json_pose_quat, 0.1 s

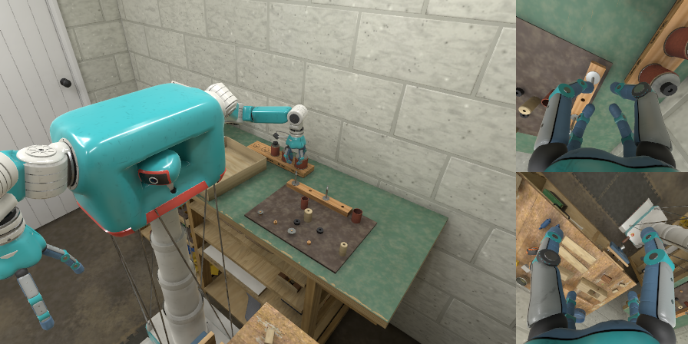R 298 -379 454, 1 -9 -100, 2 100 -9, 126, tips 0 -73 123, 72 0 123, 0 72 123, -72 0 123. L 116 615 145, 0 1 -100, -94 35 0, 36, tips 0 25 123, 24 0 124, 0 -25 123, -24 0 123. Base. Camera 775 -360 901, -55 61 -58, 75 66 -1
{"right": {"position": [0.298, -0.379, 0.454], "rotation": [0.005, 0.011, 0.999, -0.044], "gripper": 0.126, "thumb": [0.000, -0.073, 0.123], "index": [0.072, 0.000, 0.123], "middle": [0.000, 0.072, 0.123], "ring": [-0.072, 0.000, 0.123]}, "left": {"position": [0.116, 0.615, 0.145], "rotation": [0.003, -0.572, 0.820, 0.005], "gripper": 0.036, "thumb": [0.000, 0.025, 0.123], "index": [0.024, 0.000, 0.124], "middle": [0.000, -0.025, 0.123], "ring": [-0.024, 0.000, 0.123]}, "base": [0.000, 0.000, 0.000]}

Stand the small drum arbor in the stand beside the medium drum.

{"left": {"position": [0.136, 0.602, 0.133], "rotation": [0.004, -0.600, 0.800, 0.001], "gripper": 0.037, "ring": [-0.025, 0.000, 0.122]}}
